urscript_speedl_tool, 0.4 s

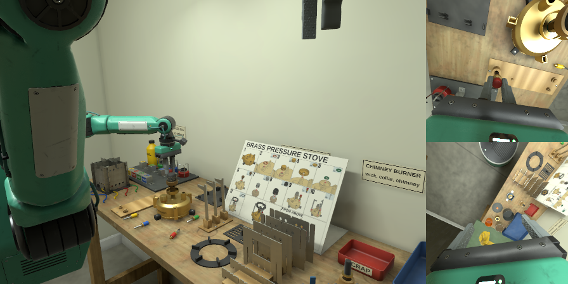R 145 -54 431, 0 100 0, 10 0 100, 110. L -207 427 1252, 1 100 -1, -70 0 -72, 20. Base. Camera 548, -1 23 97, 100 4 0

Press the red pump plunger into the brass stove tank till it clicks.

speedl(in_tool([-0.002, 0.000, 0.001, 0.00, 0.00, 0.00]), a=5) # right
rq_move(0) # right
speedl(in_tool([0.213, 0.008, -0.091, -0.01, -0.01, -0.48]), a=5) # left
rq_move(231) # left
set_base([0.000, 0.000, 0.000])
